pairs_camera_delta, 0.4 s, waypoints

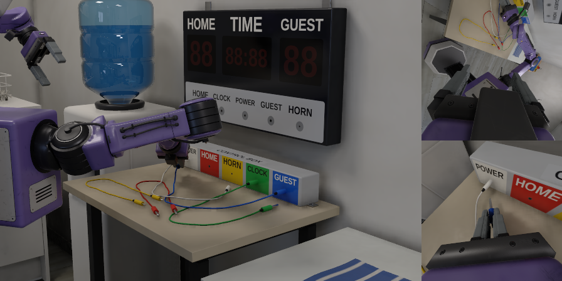R -103 71 1812, 13 46 88, 98 4 -17, 12. L -482 -212 1709, 58 78 -24, 60 -61 -52, 94. Camera 1305, 0 -98 -21

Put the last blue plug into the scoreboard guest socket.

R: position x=+37 y=-60 z=-51 rotation rx=+0.1 ry=+17.5 rz=+3.8 grip=-12 | L: position x=+0 y=+0 z=+0 rotation rx=+0.0 ry=-0.2 rz=-0.1
